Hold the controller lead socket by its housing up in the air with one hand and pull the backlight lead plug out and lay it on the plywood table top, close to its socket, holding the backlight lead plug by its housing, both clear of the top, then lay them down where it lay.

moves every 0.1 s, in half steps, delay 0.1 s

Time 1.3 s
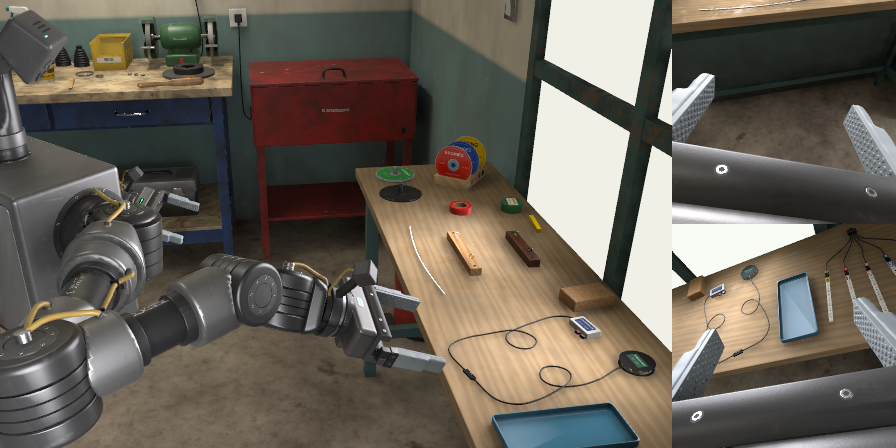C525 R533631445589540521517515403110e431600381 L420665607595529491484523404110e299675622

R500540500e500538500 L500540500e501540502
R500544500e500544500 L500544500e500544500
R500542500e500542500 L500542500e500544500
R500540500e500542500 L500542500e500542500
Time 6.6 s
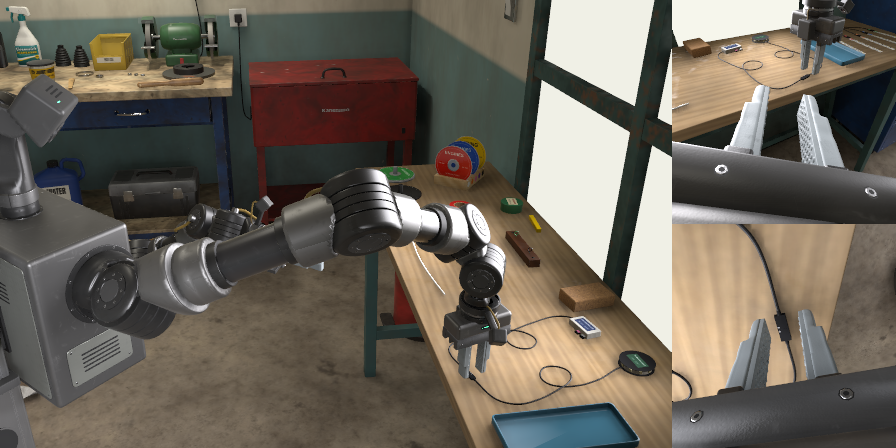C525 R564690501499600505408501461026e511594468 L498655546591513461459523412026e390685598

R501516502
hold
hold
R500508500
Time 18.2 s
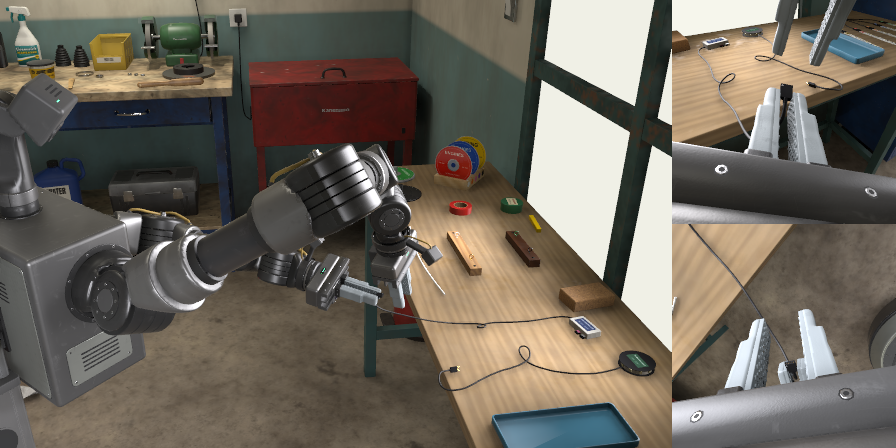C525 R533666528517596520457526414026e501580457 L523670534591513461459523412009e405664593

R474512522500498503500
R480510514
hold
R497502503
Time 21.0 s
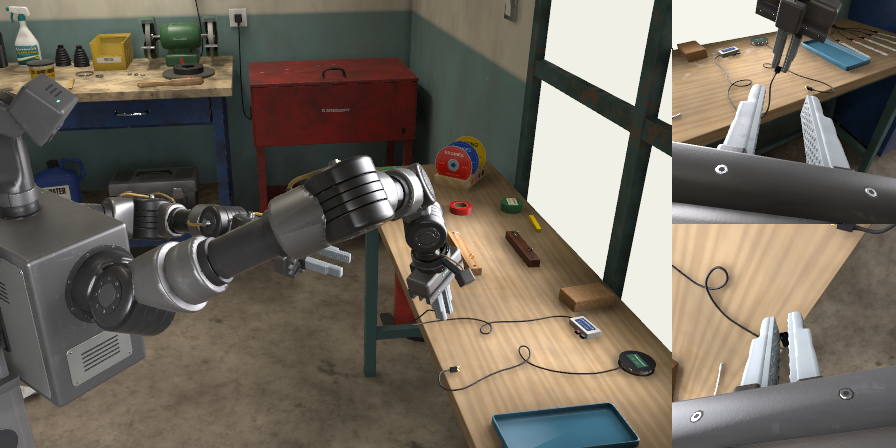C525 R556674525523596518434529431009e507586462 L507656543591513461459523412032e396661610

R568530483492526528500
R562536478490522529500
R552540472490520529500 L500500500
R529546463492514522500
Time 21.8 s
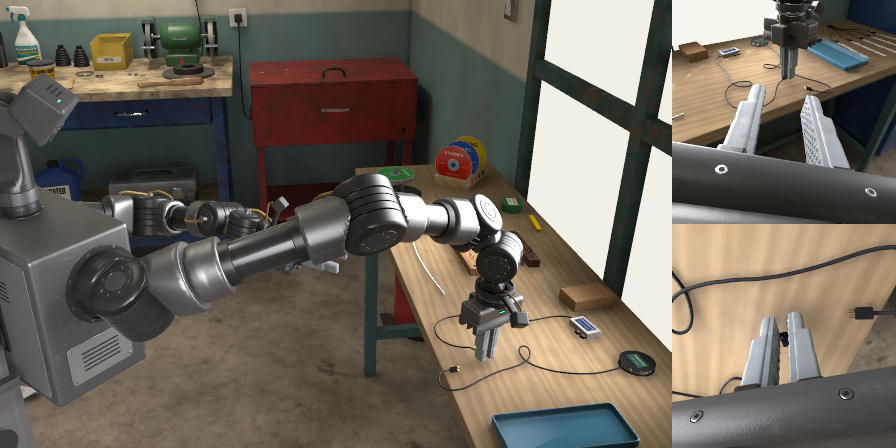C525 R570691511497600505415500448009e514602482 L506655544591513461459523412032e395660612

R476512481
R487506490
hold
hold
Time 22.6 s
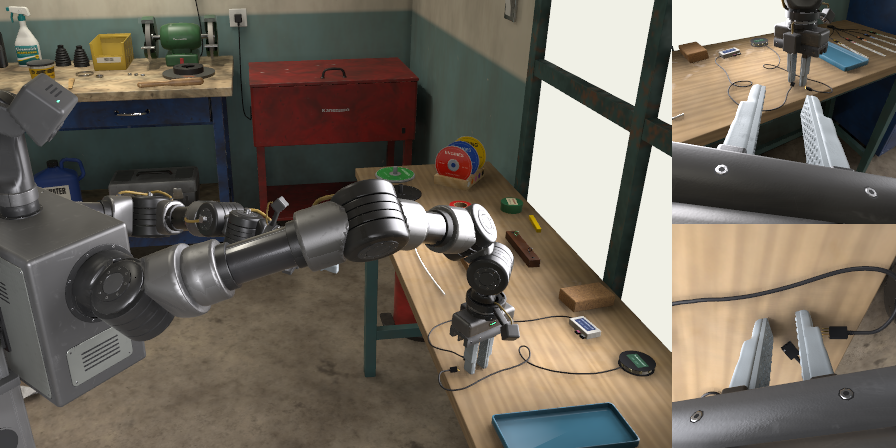C525 R567693509497600505415500448021e514601477 L506655544591513461459523412032e395660612

hold
R500486500500500497500
R500464497499500493500
R504438492503500485500
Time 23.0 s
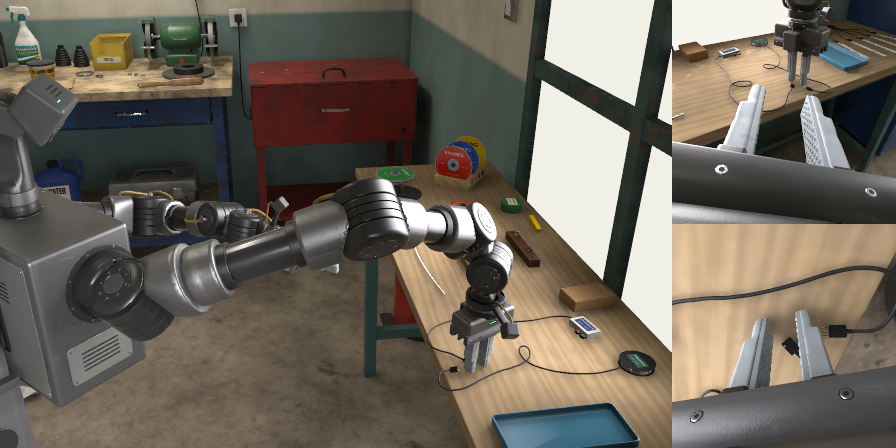C525 R567691509499600505415501448021e514601476 L506655544591513461459523412032e395660612

R505420488504500473500
R509412482506500466500e470456416
R511410478506500464500
R512420480506500469500
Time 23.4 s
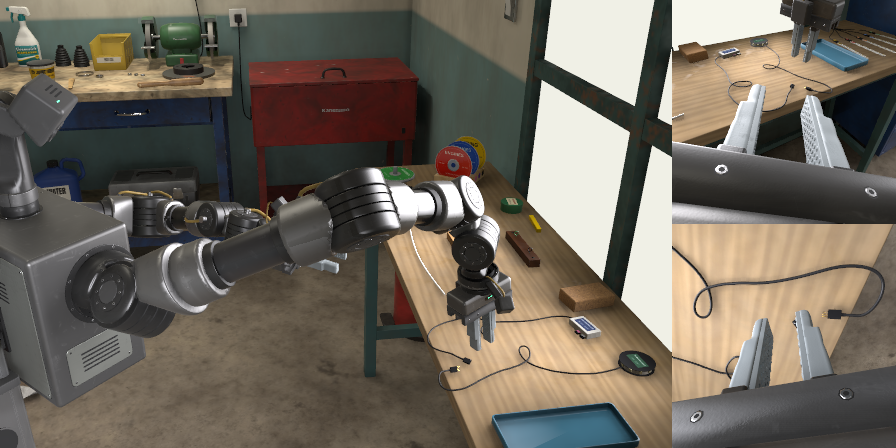C525 R569675506518598508417519448021e509591464 L506655544591513461459523412032e395660612

R512430483504500476500
R507454486501500486500
R503478495499500493500
R502496499
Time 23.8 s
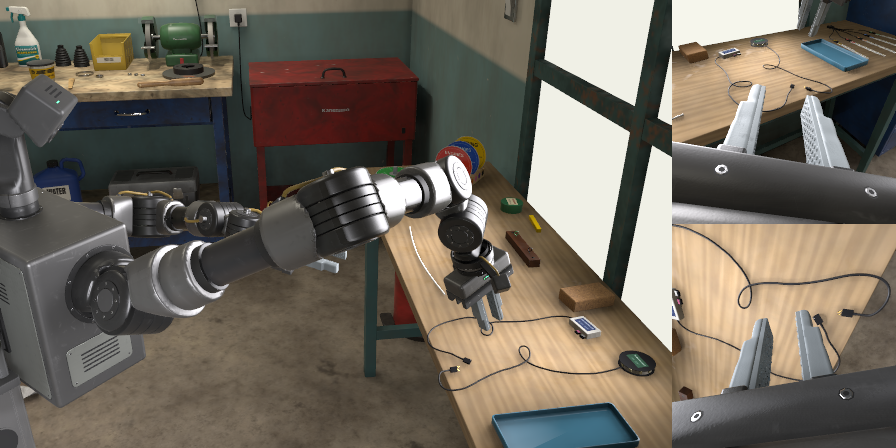C525 R571663503532594511421533449021e504587453 L506655544591513461459523412032e395660612

hold
hold
hold
hold
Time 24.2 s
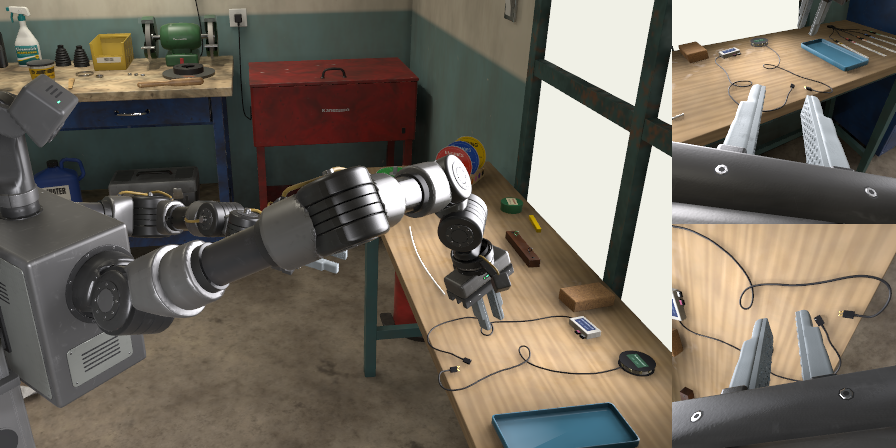C525 R571663503532594511421533449021e504586453 L506655544591513461459523412032e395660612

hold
hold
hold
hold
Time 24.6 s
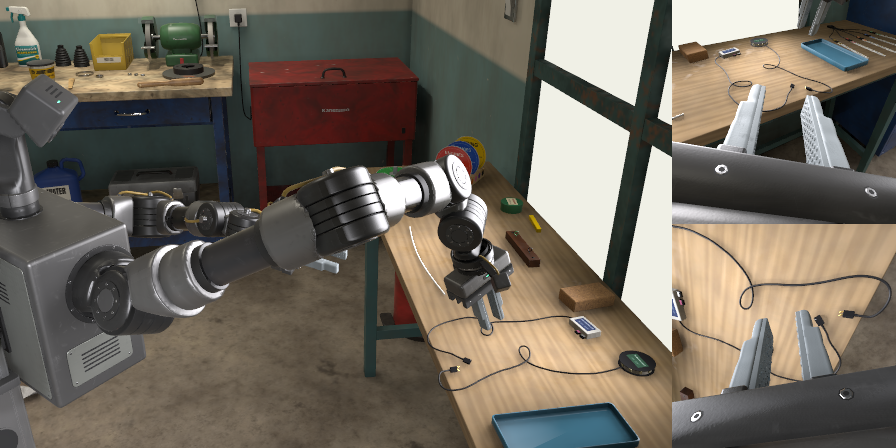C525 R571663503532594511421533449021e504586453 L506655544591513461459523412032e395660612

hold
hold
hold
hold
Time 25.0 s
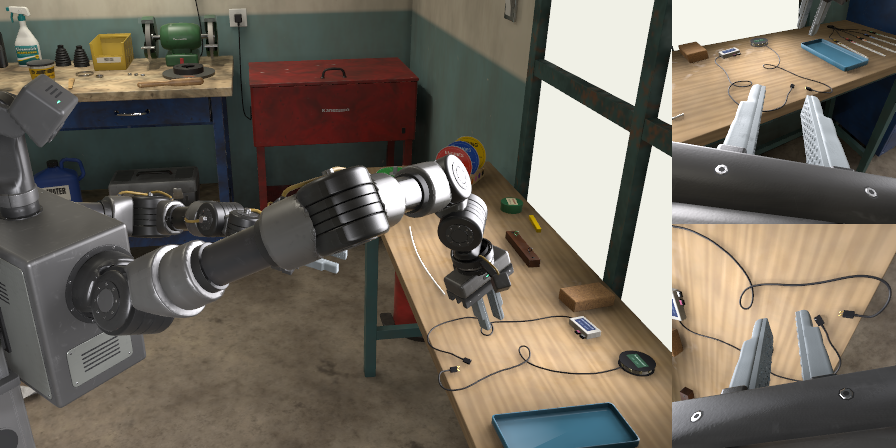C525 R571663503532594511421533449021e504586453 L506655544591513461459523412032e395660612

done
